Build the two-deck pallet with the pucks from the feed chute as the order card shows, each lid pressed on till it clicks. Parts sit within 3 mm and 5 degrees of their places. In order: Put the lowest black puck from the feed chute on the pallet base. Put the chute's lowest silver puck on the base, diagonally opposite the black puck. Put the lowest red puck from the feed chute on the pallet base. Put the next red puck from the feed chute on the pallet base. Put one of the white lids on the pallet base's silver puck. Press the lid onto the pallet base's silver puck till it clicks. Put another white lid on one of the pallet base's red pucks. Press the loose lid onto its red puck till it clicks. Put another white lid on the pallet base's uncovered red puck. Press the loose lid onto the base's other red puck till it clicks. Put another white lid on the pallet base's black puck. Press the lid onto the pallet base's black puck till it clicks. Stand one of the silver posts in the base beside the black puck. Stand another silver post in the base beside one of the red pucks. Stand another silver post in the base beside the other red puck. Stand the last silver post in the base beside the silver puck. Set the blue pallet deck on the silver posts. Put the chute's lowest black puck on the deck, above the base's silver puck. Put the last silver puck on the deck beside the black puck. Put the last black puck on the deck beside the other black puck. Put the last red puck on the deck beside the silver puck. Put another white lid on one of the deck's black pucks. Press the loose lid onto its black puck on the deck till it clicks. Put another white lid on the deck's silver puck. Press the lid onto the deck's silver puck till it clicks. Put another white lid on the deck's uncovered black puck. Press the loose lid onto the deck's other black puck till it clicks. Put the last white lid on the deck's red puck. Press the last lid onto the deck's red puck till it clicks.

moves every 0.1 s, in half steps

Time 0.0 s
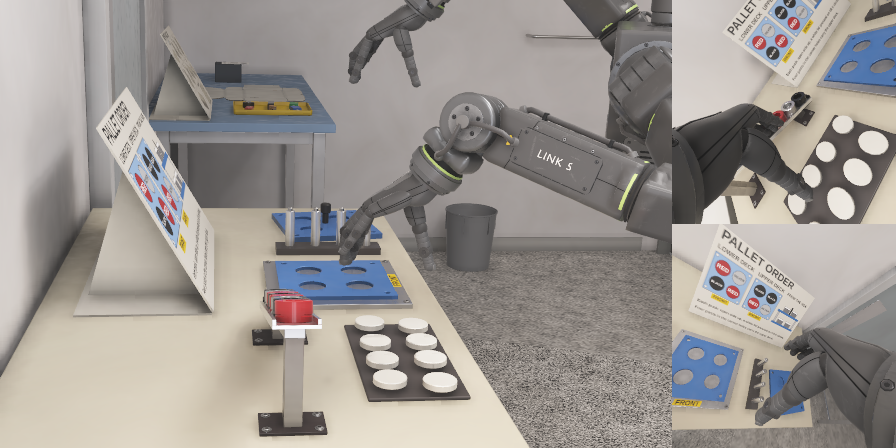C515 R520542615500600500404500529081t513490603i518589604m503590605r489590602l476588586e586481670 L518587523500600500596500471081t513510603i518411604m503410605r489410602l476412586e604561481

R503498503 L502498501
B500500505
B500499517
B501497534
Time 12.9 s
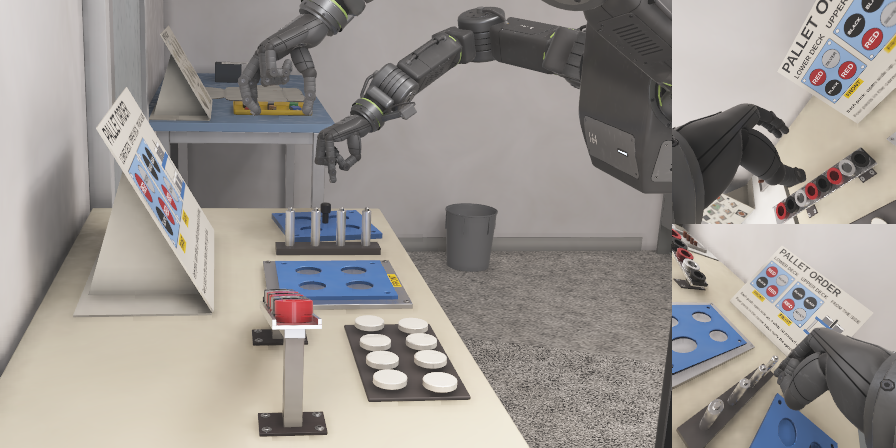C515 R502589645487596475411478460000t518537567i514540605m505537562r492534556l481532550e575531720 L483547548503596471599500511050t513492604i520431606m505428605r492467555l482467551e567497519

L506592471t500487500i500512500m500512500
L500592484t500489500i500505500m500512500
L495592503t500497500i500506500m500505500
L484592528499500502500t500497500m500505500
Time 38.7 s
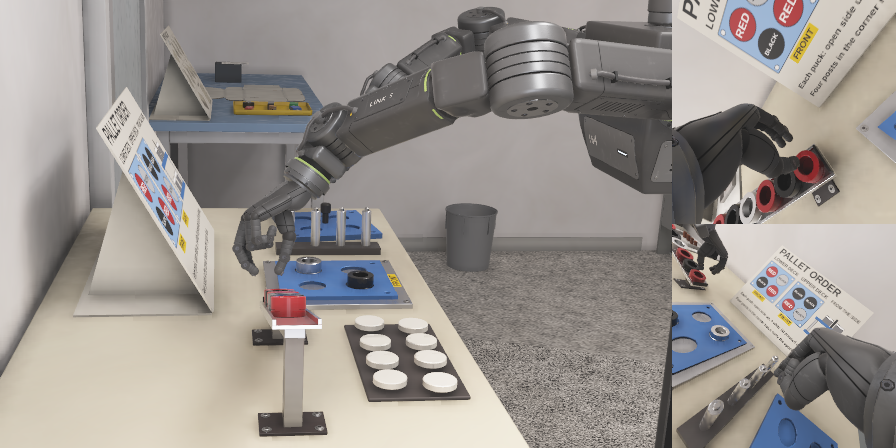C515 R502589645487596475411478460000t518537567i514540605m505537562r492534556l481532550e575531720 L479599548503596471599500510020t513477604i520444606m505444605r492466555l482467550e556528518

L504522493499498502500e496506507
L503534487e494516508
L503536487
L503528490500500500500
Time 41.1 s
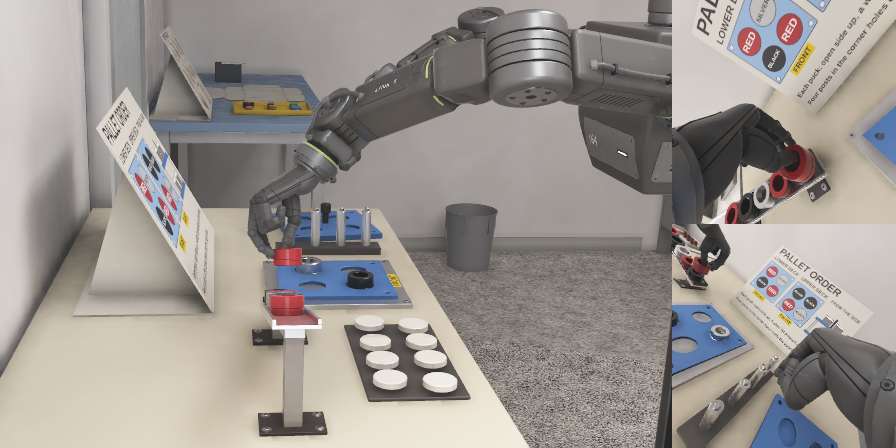C515 R502589645487596475411478460000t517537567i514540605m505537562r492534556l481532550e575531720 L482593556502596474599501511002t513470604i520455606m505455605r492466549l482467545e556524519

L560492615520500501500
L563514618520500501500l500499499
L565530619520500501500r500499499
L565540619520500501500
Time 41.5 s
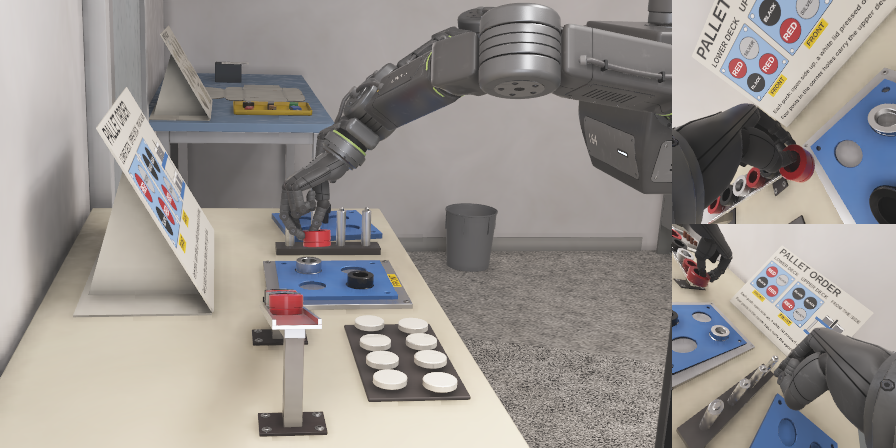C515 R502589645487596475411478460000t518537567i514540605m505537562r492534556l481532550e575531720 L492594576501599485599500511002t513470604i519455606m505455605r492465548l482465543e554524525

L563544618520500501500e479530553
L561546608519500503500e481532554
L553546596517500501500e485532550
L544546573514502502500
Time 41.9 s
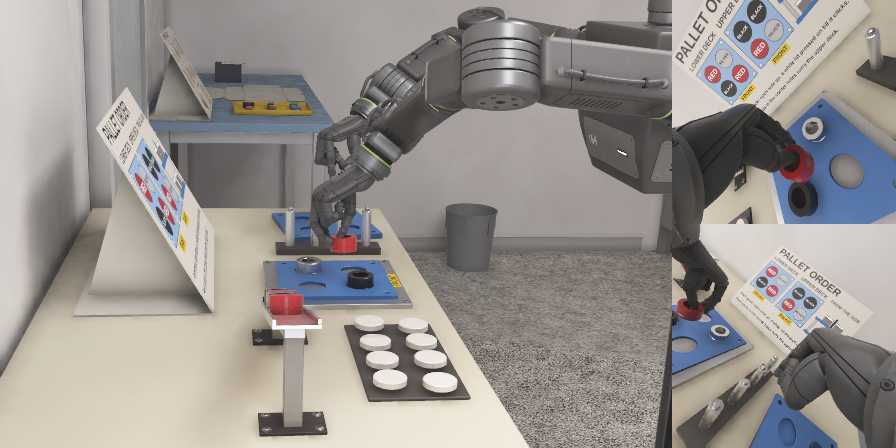C515 R502589645487596475411478460000t517537567i514540605m505537562r492534556l481532550e575531720 L503602596500600495599500511002t512470604i519455606m505455605r492465547l482465543e550529534

L530542548
L516532524
L508520509t501489497i499507498m500503499r499499499
L504510501502500501500
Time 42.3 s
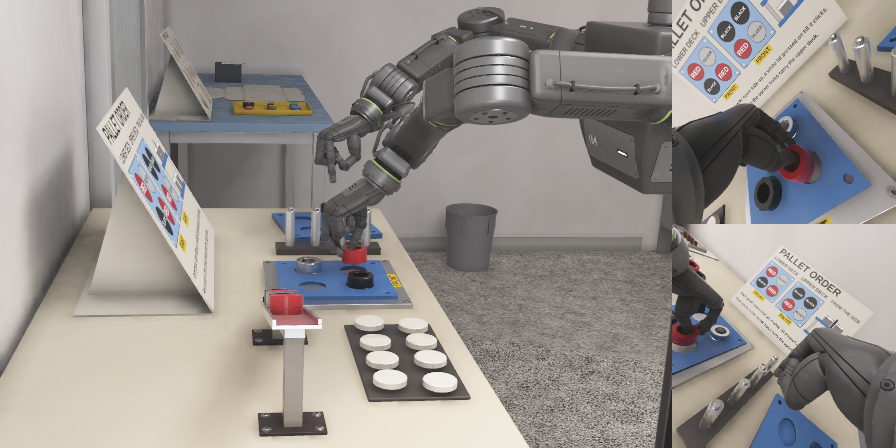C515 R502589645487596475411478460000t518537567i514540605m505537562r492534556l481532550e575531720 L506608603500600499599500511002t512470604i520455606m505455605r492465547l482465543e549534538

Li499507497
Lm500504498
hold
hold
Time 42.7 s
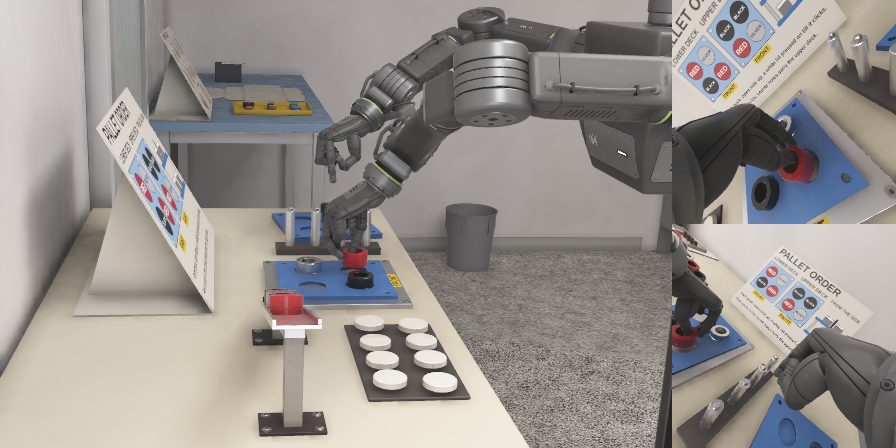C515 R502589645487596475411478460000t518537567i514540605m505537562r492534556l481532550e575531720 L506609603500600499599500511003t512470605i520456605m505454605r491464547l482465543e549534538

hold
hold
hold
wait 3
L500504500
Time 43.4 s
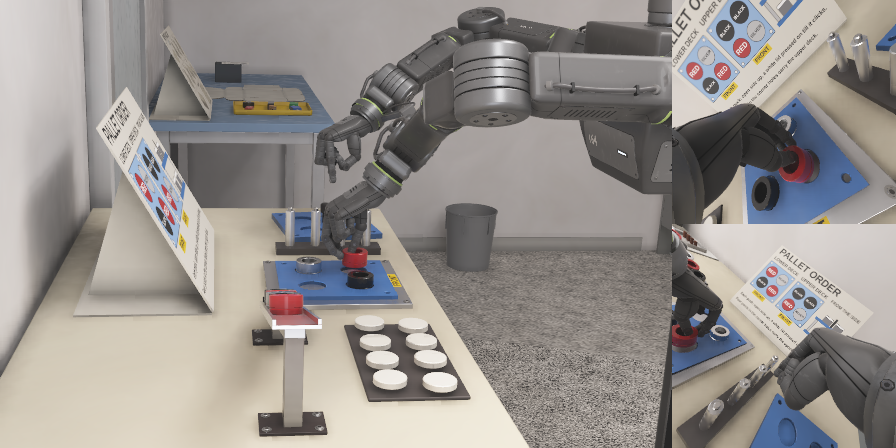C515 R502589645487596475411478460000t517537567i514540605m505537562r492534556l481532550e575531720 L506609603500600499599500511003t512470605i520456605m505454605r491464547l482465543e549534538

L499508502
L499516502
L500520500
L501518498
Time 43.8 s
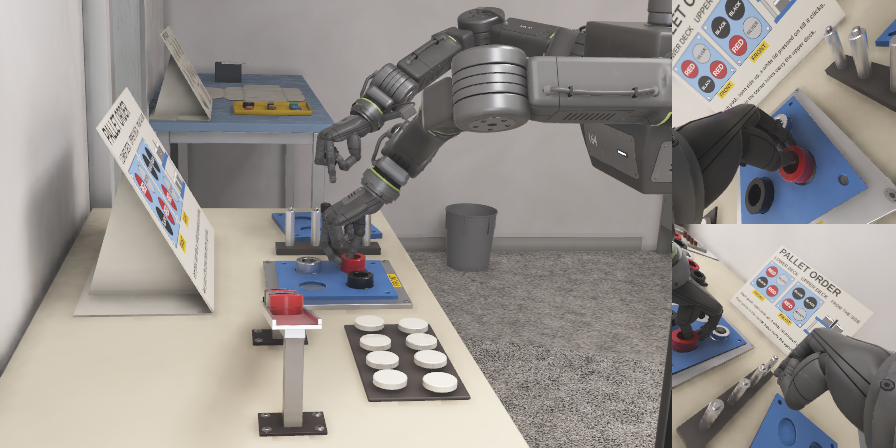C515 R502589645487596475411478460000t517537567i514540605m505537562r492534556l481532550e575531720 L506612603500600499599500510003t512470605i520456605m505454605r491464547l482465543e549536539

L503512497t502491497i499504498m500503498
L503506497t501497499i500501499m500501499
L501504498t500501500i500499500m500499500
Li500499500m500498500
Lt500502500i500498500m500498500
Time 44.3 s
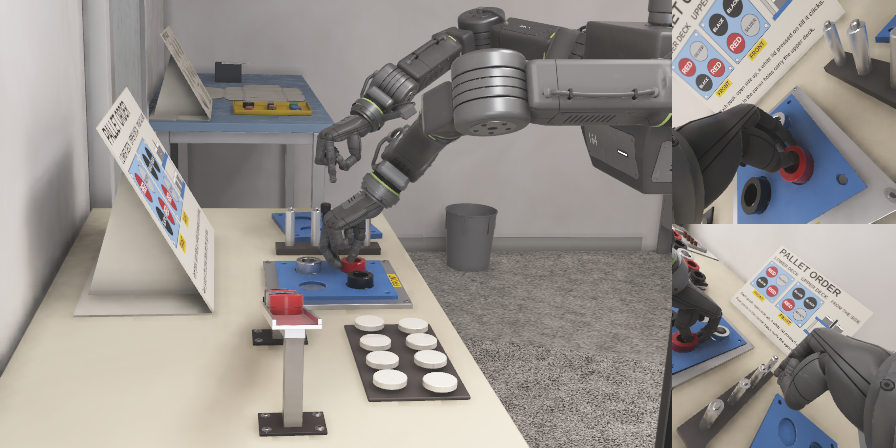C515 R502589645487596475411478460000t518537567i514540605m505537562r492534556l481532550e575531720 L506613603500600499599501511005t512472605i521455605m505453605r491464547l482465543e549537539

Lt500502500i500497500m500497500
Lt500506500i500493500m500494500r500501501l500500501
Lt500508499i500491500m500493500l500500502
L504498498t501509499i499493500r500502505l500501503
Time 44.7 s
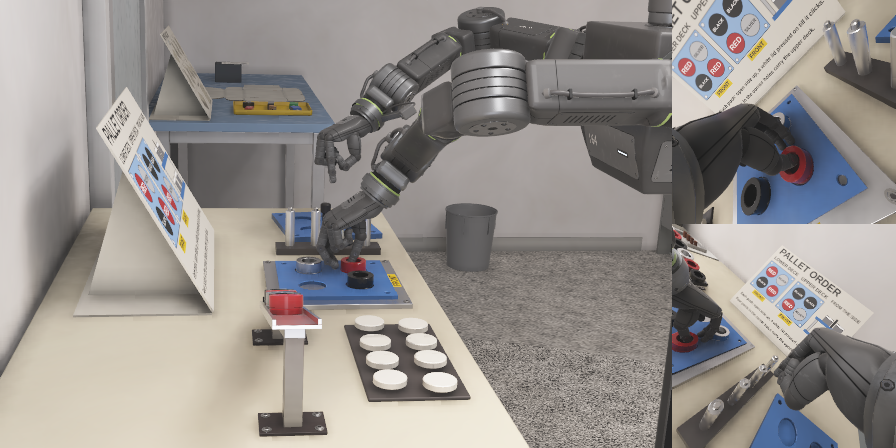C515 R502589645487596475411478460000t517537567i514540605m505537562r492534556l481532550e575531720 L505613603500600500599500511014t512475604i521449605m505448605r491465548l481465544e549537539

L504488498r500501504l501502504
L503472497l500501502
L499444492t500498500r500500502l500500501e502464491
L494420479498500499500t500496501l500500501e507444480
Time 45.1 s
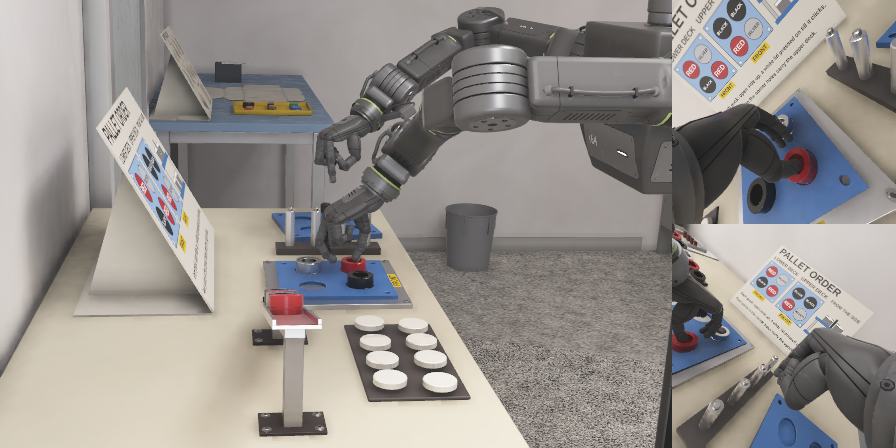C515 R502589645487596475411478460000t518537567i514540605m505537562r492534556l481532550e575531720 L506609603500600500599501511024t513481604i520445605m505445605r491466552l481466547e549535538

L484412450494500498500r500500502
L472418422488500498500
L461442394486500498500r500500502l501500501
L454466381484500497500l501500501
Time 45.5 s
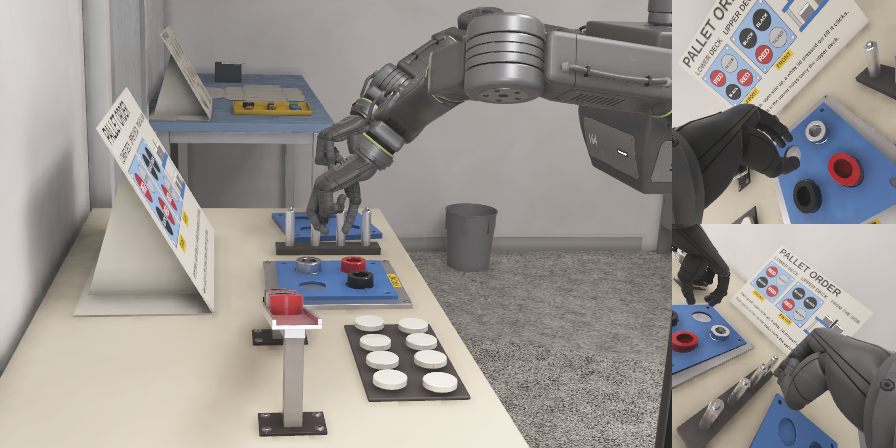C515 R502589645487596475411478460000t518537567i514540605m505537562r492534556l481532550e575531720 L501596592500600494599500510020t513477605i520445605m505445605r491466554l482467548e552525530

L452486374484498497500r500500502e522486443
L450496372483498499500l500500501e521490450
L451498371483500499500e520494454
L451500371483500499500e520502454
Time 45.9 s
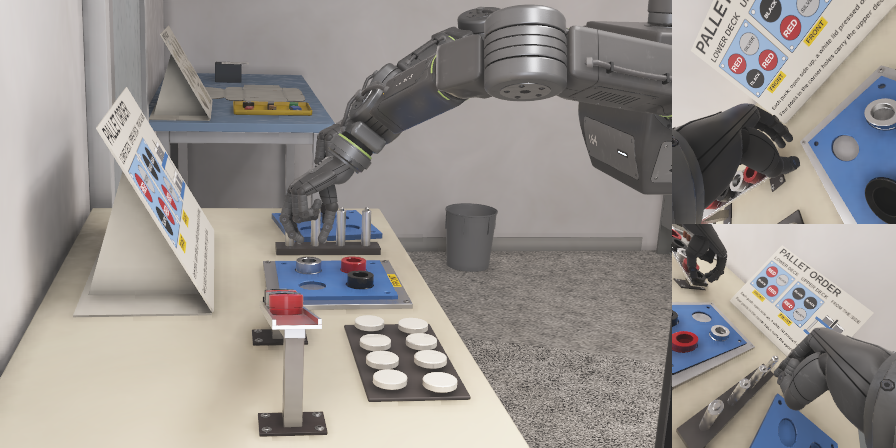C515 R502589645487596475411478460000t518537567i514540605m505537562r492534556l481532550e575531720 L492594570502599485599500511020t513477605i520445605m505445605r491466555l482467549e556523520

L451500371483500499500e518506460
L452500374483500499500e516504469
L458502387486500498500
L467504405487500500500
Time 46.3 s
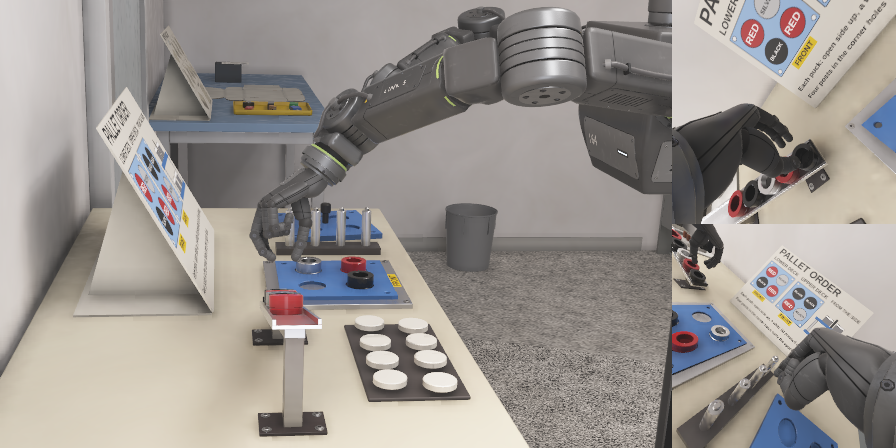C515 R502589645487596475411478460000t518537567i514540605m505537562r492534556l481532550e575531720 L483594548503597476599499511020t513477605i520445605m505445605r491466556l482467550e559524514

L478508432490500499500
L487510456
hold
hold
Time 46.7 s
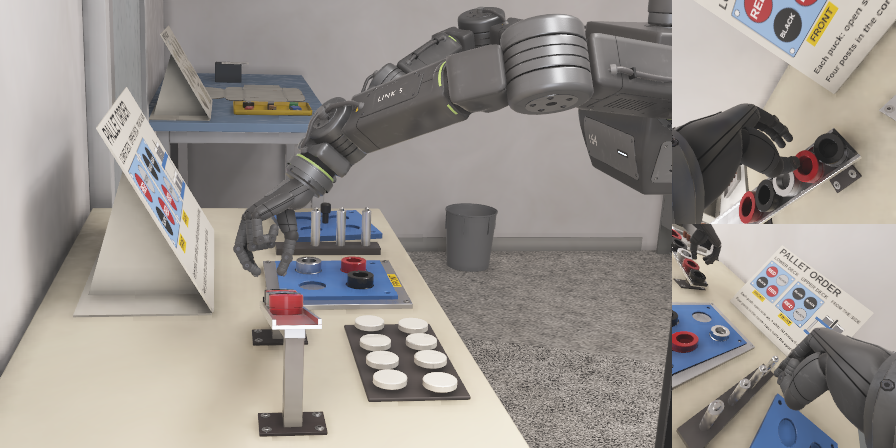C515 R502589645487596475411478460000t517537567i514540605m505537562r492534556l481532550e575531720 L480596539504596471599499511020t513477605i520445605m505445605r491466556l482467550e559526512

hold
hold
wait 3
L503510497
L504522493499500502500
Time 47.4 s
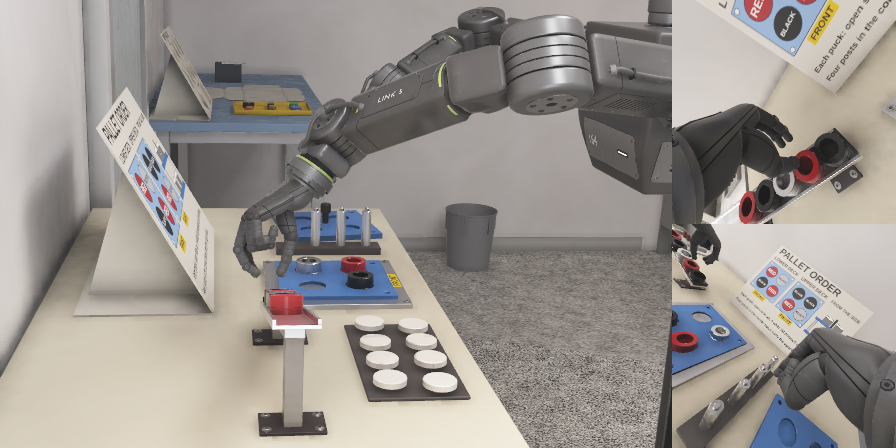C515 R502589645487596475411478460000t518537567i514540605m505537562r492534556l481532550e575531720 L480596539504596471599500511020t513477605i520445605m505445605r491466556l482467550e559526512

L503534490
L503536487
L503528490
L504514493t500496500i500503500m500502500
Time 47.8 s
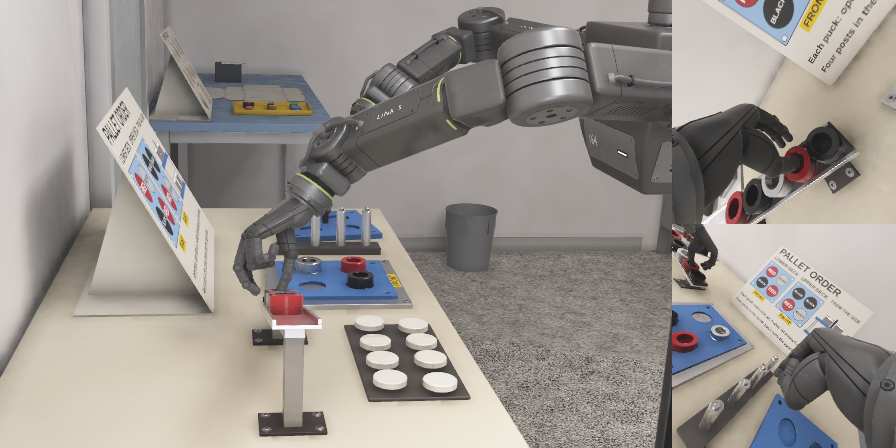C515 R502589645487596475411478460000t517537567i514540605m505537562r492534556l481532550e575531720 L480602537503596471599500511020t513477605i520445605m505445605r491466556l482467550e559529511

L503506497t500494500i500505500m500504500
hold
L503502500t500495500i500505500m500504500
Lt500495500i500505500m500504500
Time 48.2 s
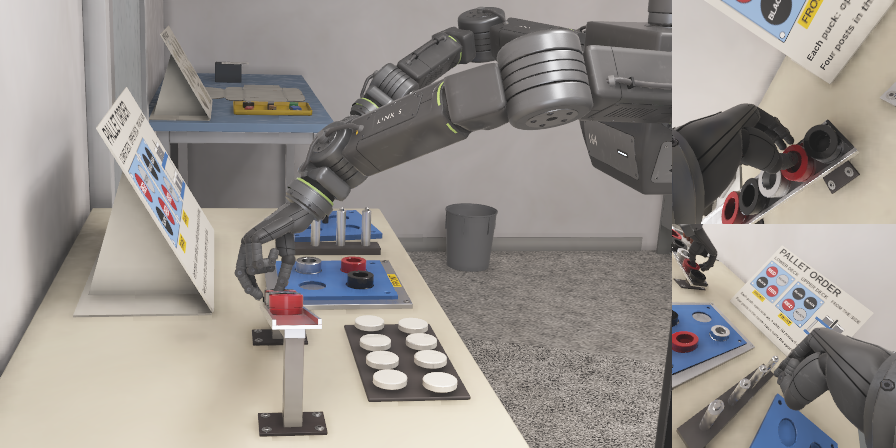C515 R502589645487596475411478460000t518537567i514540605m505537562r492534556l481532550e575531720 L480603537503596471599500511010t513472605i520450605m505449605r491466556l482467550e559530511

Lt500495500i500505500m500504500
Lt500494500i500505500m500504500
Lt500500499i500501499m500504500
Lt500496499i500503499m500501500
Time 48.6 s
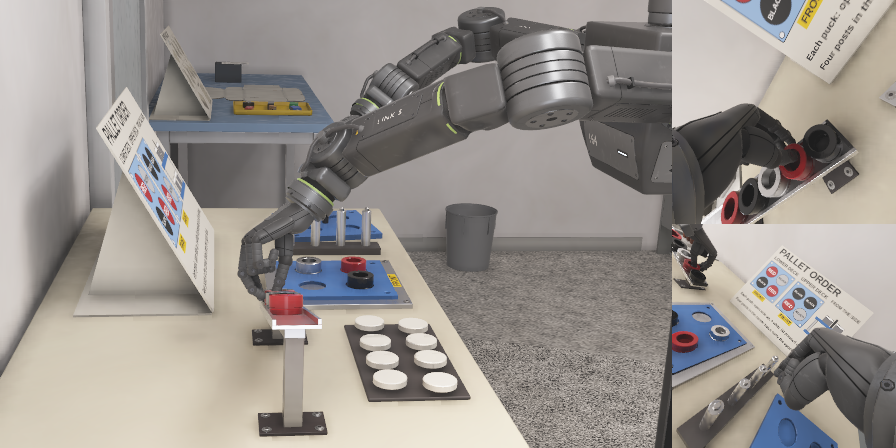C515 R502589645487596475411478460000t518537567i514540605m505537562r492534556l481532550e575531720 L480603537503596471599500511004t513470606i520453606m505453605r491466556l482467550e559530511

Lt500491497i499505498m500502499r500500499
L503498497t501484495i499507498m500504498r500500497l501500498
L502498494t501482493i498509497m500506496
L502494494
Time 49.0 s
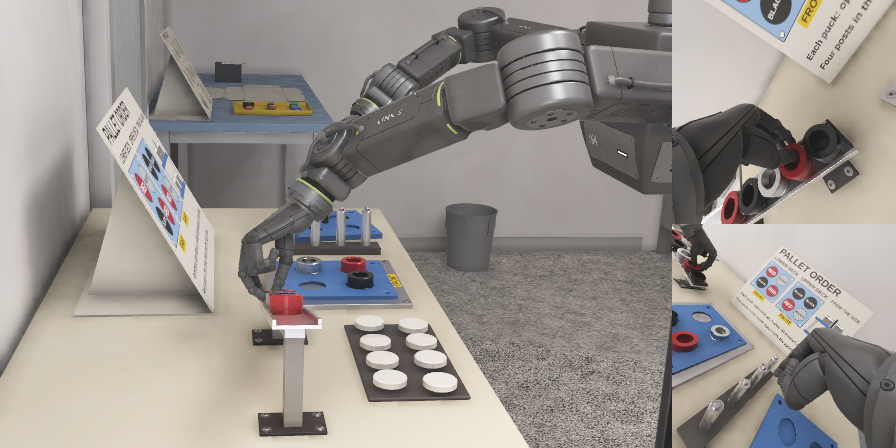C515 R502589645487596475411478460000t518537567i514540605m505537562r492534556l481532550e575531720 L480603536503596471599500511002t513468605i521453606m506453605r491466553l482467548e559530511

L503486497m499507497r500500498l500500498
L502472504m499507497r500500498e498484506
L501450514r500500498l500500498e498472509
L501434524e498466512
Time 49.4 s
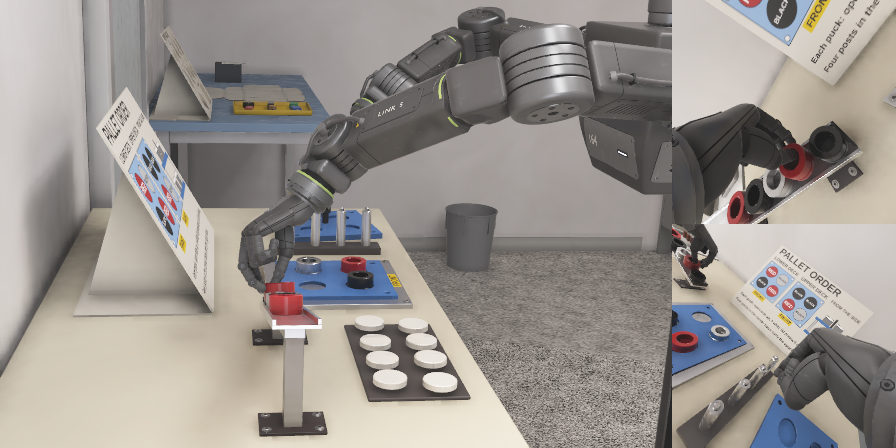C515 R502589645487596475411478460000t517537567i514540605m505537562r492534556l481532550e575531720 L480599537503596471599500511002t513468605i521453606m505453605r492466551l482467546e559527511

L507438542504500501500t502484494i497510496r500500498l501499498e496470515
L513454560510500501500e493480518
L521478588517500501500e489492522
L527498608522500502500r500499498l500500498e483504530
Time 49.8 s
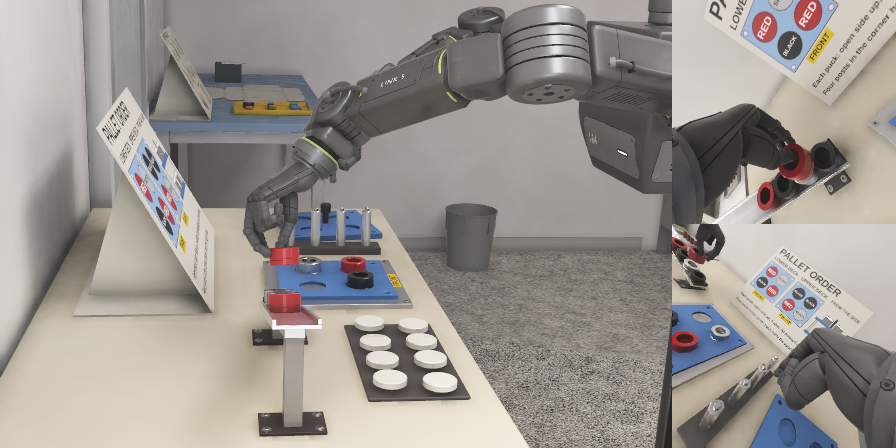C515 R502589645487596475411478460000t517537567i514540605m505537562r492534556l481532550e575531720 L482591547502597475599500511002t513468605i520453606m505453605r492466549l482466544e559523513

L531524622524500502500e479518535
L531546622526500503500e474532541
L531564617526500503500e473542545
L530574608523500504500e474550546
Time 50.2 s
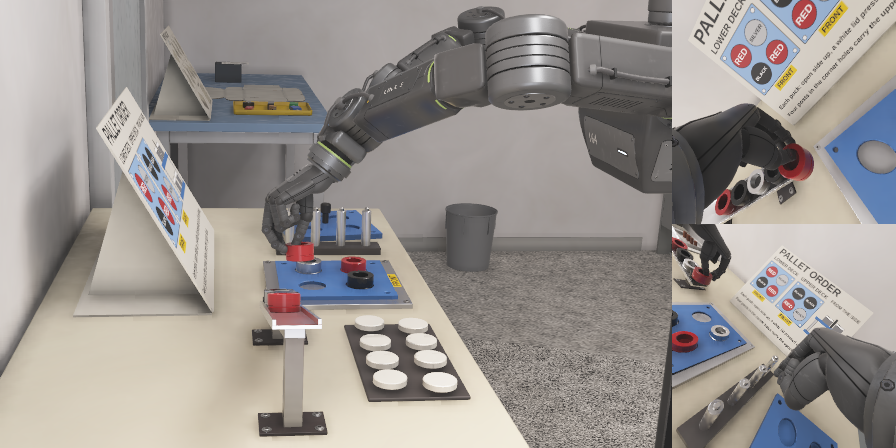C515 R502589645487596475411478460000t518537567i514540605m505537562r492534556l481532550e575531720 L486597568501599489599500511002t513468605i520453606m505453605r492465548l482466543e555527520

L527570590520500501500r500499499l500499500e480552540
L519556571514500502500e485544534
L514536543510500501500e490526525
L508518522e494514516
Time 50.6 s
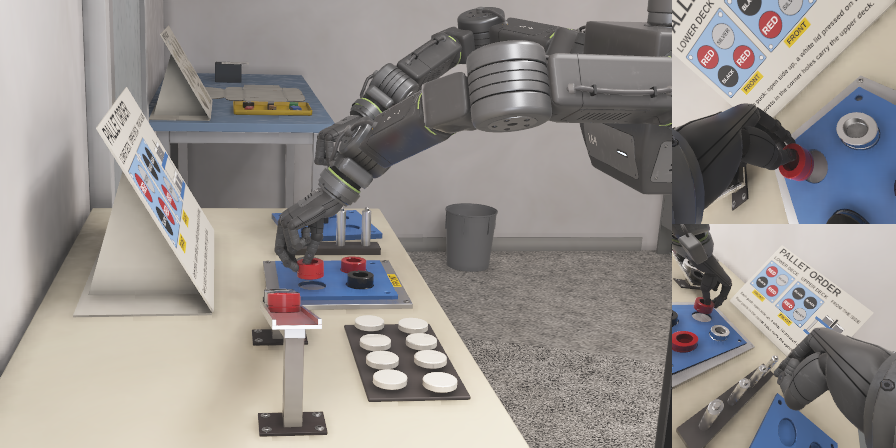C515 R502589645487596475411478460000t517537567i514540605m505537562r492534556l481532550e575531720 L490608582500600499599500511002t513468605i520453606m505453605r492465547l482465543e552534526

hold
L503500500502500501500
hold
hold
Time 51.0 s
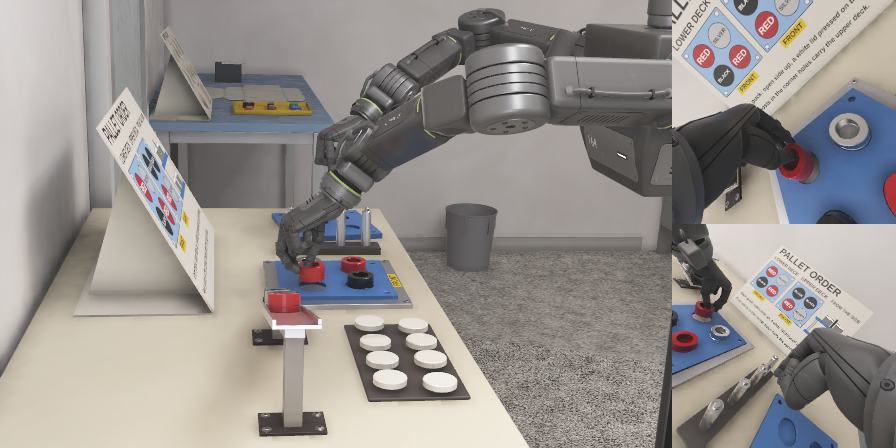C515 R502589645487596475411478460000t517537567i514540605m505537562r492534556l481532550e575531721 L490609583500600500599500511002t513468605i520453606m505453605r492465547l482465543e552535527

hold
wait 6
L504502498
L506508499
L506514499
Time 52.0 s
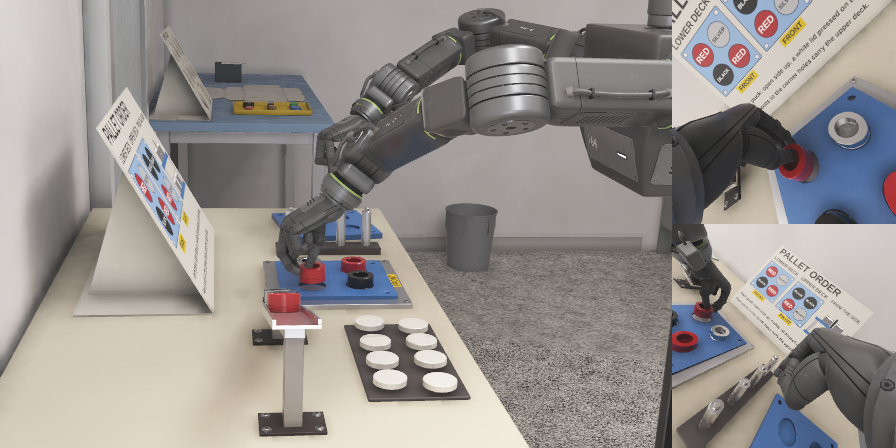C515 R502589645487596475411478460000t518537567i514540605m505537562r492534556l481532550e575531721 L490610583500600500599500511002t513468605i520453606m505453605r492465547l482465543e552535527

L504520501
L503516500
L503512500t502488496i499507497m499506497
L503506497t501496499i500502499m500502499
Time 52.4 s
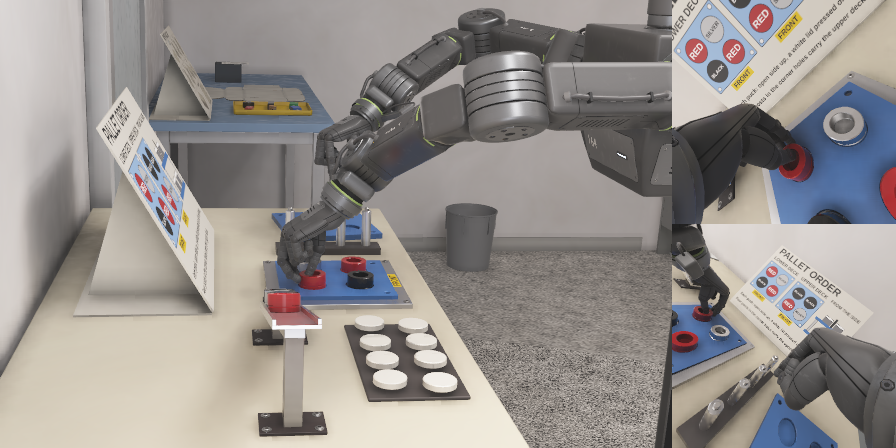C515 R502589645487596475411478460000t518537567i514540605m505537562r492534556l481532550e575531721 L490613583500600500599500511002t513468605i520454606m505453605r492465547l482465543e552537527

L503504497t500501500i500499500m500499500
Lt500501500i499498500m500498500
Lt500501500i499498500m500498500
Lt500502500i500498500m500497500
Lt500506500i500494500m500494500r500500501l500501501
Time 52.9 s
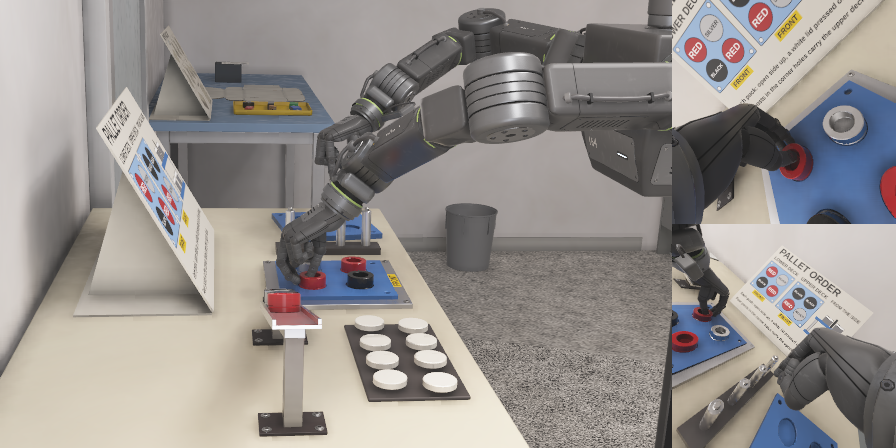C515 R502589645487596475411478460000t517537567i514540605m505537562r492534556l481532550e575531721 L490613583500600500599500511007t513470605i519451606m505450605r492465547l482465543e552537527

Lt500509499i500493500m500494500r500502503
L503498500t500509499r500501505l500502504
L503488500t500508499
L504472498t500502500r500500502
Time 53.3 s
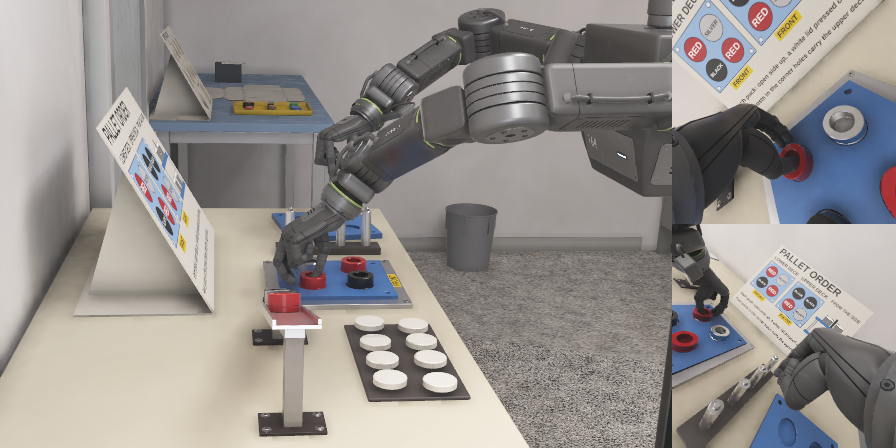C515 R502589645487596475411478460000t517537567i514540605m505537562r492534556l481532550e575531721 L490613583500600500599500511022t513479604i520444606m505445605r492466551l482467546e552537527

L508454491r500500502l501500504
L514446480t500497500
L530456455r500500502e521466450
L547472428t500502500i500497499m500496500r500500502e534472424
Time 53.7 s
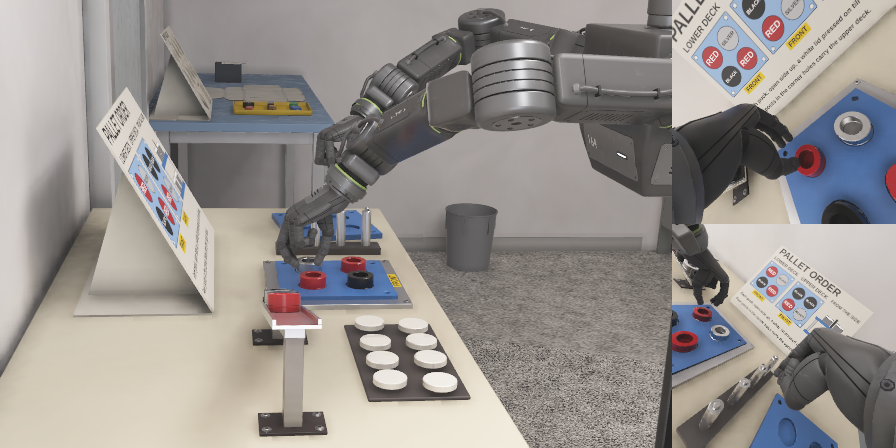C515 R502589645487596475411478460000t518537567i514540605m505537562r492534556l481532550e575531721 L492605580499600500599501511021t513478604i520444606m505445605r492466553l482467549e553532522

L562488401t500508500i500491499m500490500e549476403
R503500497500500500500 L571496387t500513501i500487500m500486500e561484395
L574504382r500500501e570488397
L575510385t500507500
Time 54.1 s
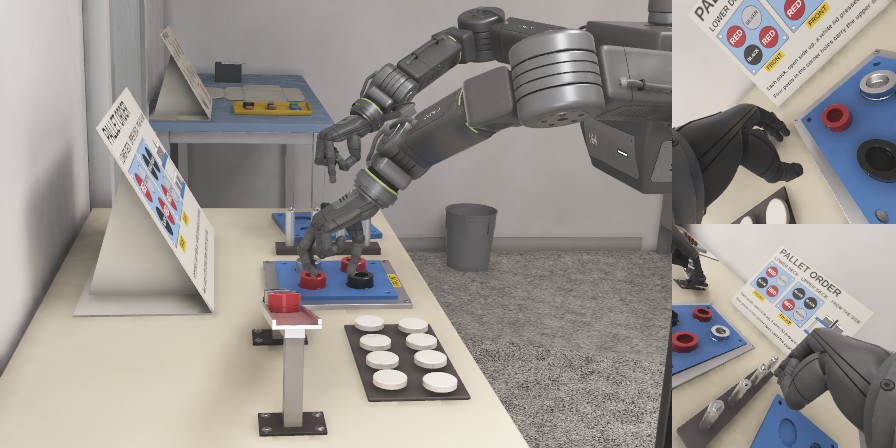C515 R502589645487596475411478460000t518537567i514540605m505537562r492534556l481532550e575531720 L503604563499600500599501511044t513488605i520432605m505432605r492466555l482467550e563529505

L567518397500502497500
L558524415
L540522442
L524516465
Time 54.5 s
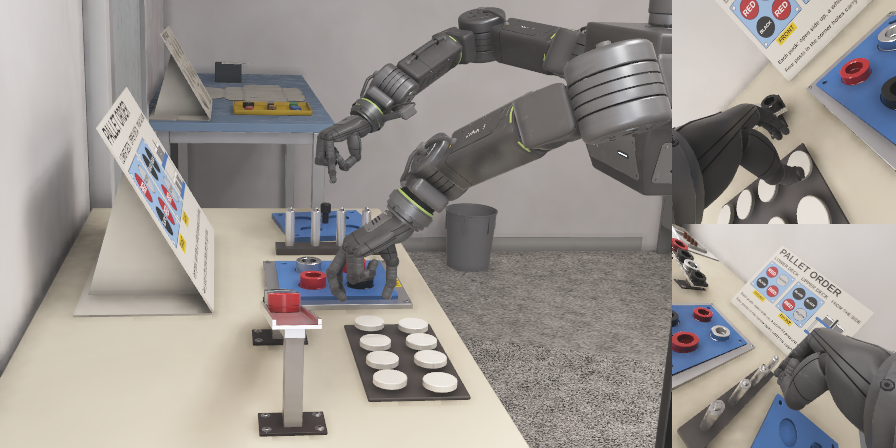C515 R502589645487596475411478460000t517537567i514540605m505537562r492534556l481532550e575531720 L513607547500600500599500510048t513491604i520431606m505430605r492466555l482467550e575531492

L511506483
L505502494
hold
R503498500
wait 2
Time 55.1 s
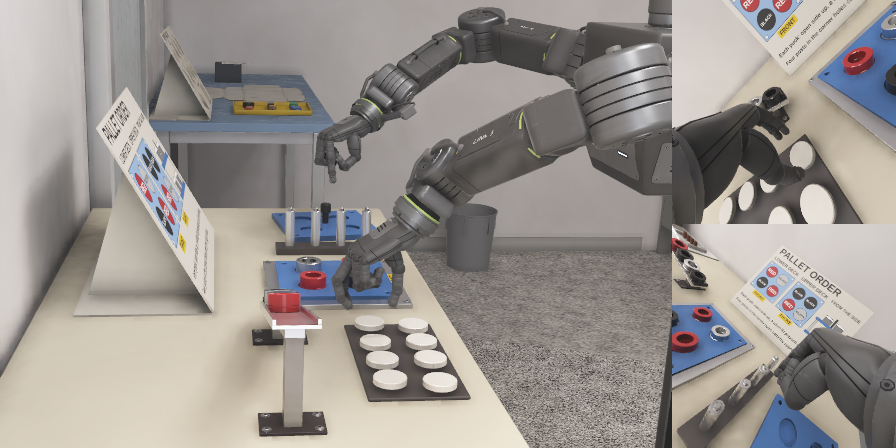C515 R502589645487596475411478460000t517537567i514540605m505537562r492534556l481532550e575531720 L514608545500600500599500510048t513491604i520431606m505430605r492466555l482467550e576531491

hold
hold
hold
L500498500
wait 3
L502510501
L503524503
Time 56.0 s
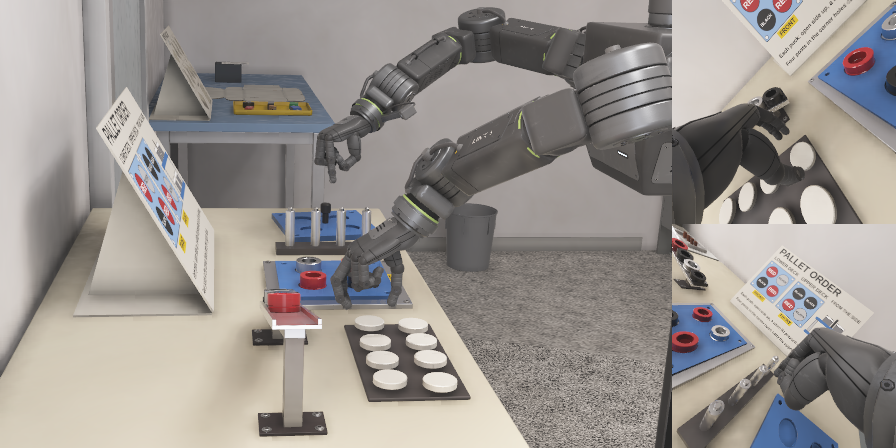C515 R502589645487596475411478460000t517537567i514540605m505537562r492534556l481532550e575531720 L514608545500600500599500510048t513491604i520431606m505430605r492466555l482467550e576531491

L502536501
L503538500502498501500e489516507
L501528498e490514509
L503516500t500496500i500502500m500503500
